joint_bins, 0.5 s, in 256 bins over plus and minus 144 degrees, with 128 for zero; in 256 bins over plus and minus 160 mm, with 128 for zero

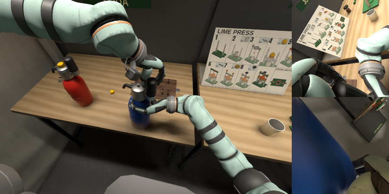R joints 37 13 -32 98 118 -63 -136, 431 122 173, 49 87 1, -87 49 0, 56, tips 10 4 104, 15 79 105, 1 65 106. L joints 118 67 -90 126 -107 60 -151, 422 64 277, -4 4 -100, -71 70 6, 32, tips 13 -16 104, 17 -60 105, 3 -60 105. Torso joints 222. Base. Head 12 43. Camera 149 18 559, 60 15 -78, 21 -98 -3

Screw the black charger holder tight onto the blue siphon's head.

128 128 128 128 128 128 128 131 128 128 128 128 128 128 128 128 128 138 113 122 125 115 160 172 139 128 131 128 128 123 128 128 123 128 128 128 128 128 128 128
